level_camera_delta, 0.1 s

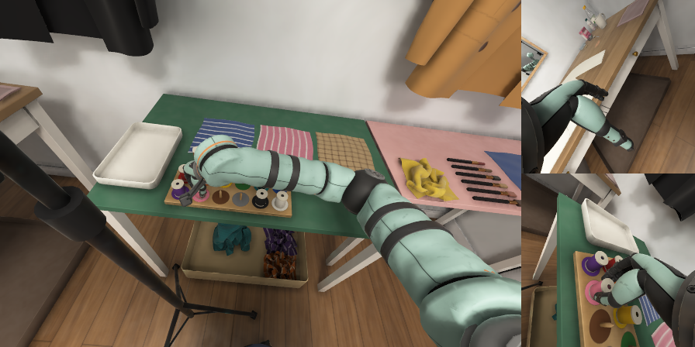R -114 439 313, 0 100 0, -66 0 75, 23, tips 13 21 105, 17 56 105, 3 57 105. L -590 319 -1, 0 100 0, 90 0 -44, 81, tips 13 10 103, 18 -89 104, 3 -89 105. Base. Head -20 32. Camera 486, 8 75 65, 99 -11 0

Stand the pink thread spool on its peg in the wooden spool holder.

R500500500500500500502t500499500i500502500m500502500 L500500500 B500500500 E500501
